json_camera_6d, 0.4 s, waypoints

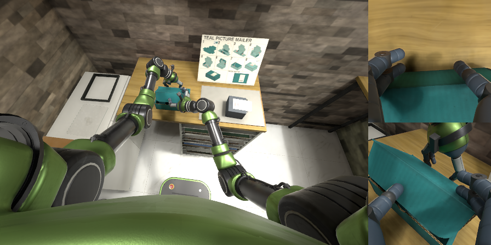R -46 -163 842, -41 -57 71, 80 -60 -2, 76, tips 0 -47 146, 12 46 147, -12 46 147. L -72 -257 981, 8 17 98, 97 21 -11, 69, tips 0 44 146, 12 -43 147, -12 -43 147. Base. Camera 815, 0 -46 -89
{"right": {"position": [-0.046, -0.163, 0.842], "rotation": [-0.436, -0.565, -0.700, 0.802, -0.597, -0.017], "gripper": 0.076, "thumb": [0.000, -0.047, 0.146], "index": [0.012, 0.046, 0.147], "middle": [-0.012, 0.046, 0.147]}, "left": {"position": [-0.072, -0.257, 0.981], "rotation": [0.228, -0.963, 0.146, 0.971, 0.213, -0.112], "gripper": 0.069, "thumb": [0.000, 0.044, 0.146], "index": [0.012, -0.043, 0.147], "middle": [-0.012, -0.043, 0.147]}, "base": [0.000, 0.000, 0.000]}

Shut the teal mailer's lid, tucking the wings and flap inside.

{"right": {"position": [-0.045, -0.159, 0.858], "rotation": [-0.487, -0.529, -0.695, 0.839, -0.503, -0.205], "gripper": 0.074, "thumb": [0.000, -0.046, 0.146], "index": [0.012, 0.046, 0.147], "middle": [-0.012, 0.045, 0.147]}, "left": {"position": [-0.072, -0.254, 0.980], "rotation": [0.220, -0.964, 0.148, 0.973, 0.206, -0.109], "gripper": 0.070, "thumb": [0.000, 0.043, 0.146], "index": [0.012, -0.043, 0.147], "middle": [-0.012, -0.042, 0.146]}, "base": [0.000, 0.000, 0.000]}
